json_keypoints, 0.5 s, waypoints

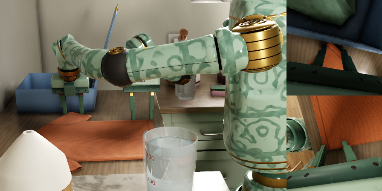R 404 28 20, -8 25 -97, 96 29 0, 44. L 631 25 19, 6 -20 -98, -96 -29 0, 41. Base. Camera 129 1166 460, 22 -93 -31, -97 -23 0
{"right": {"points": [413.1, -1.9, 135.6, 373.5, 18.4, 19.7, 434.7, 37.1, 19.7]}, "left": {"points": [623.8, 49.8, 136.7, 601.5, 16.5, 19.6, 659.8, 34.4, 19.3]}, "base": [0.0, 0.0, 0.000]}

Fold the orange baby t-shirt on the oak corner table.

{"right": {"points": [413.8, -1.9, 132.0, 375.8, 18.8, 15.9, 434.1, 36.7, 16.1]}, "left": {"points": [623.7, 49.8, 133.4, 601.5, 16.6, 16.2, 659.7, 34.5, 16.0]}}
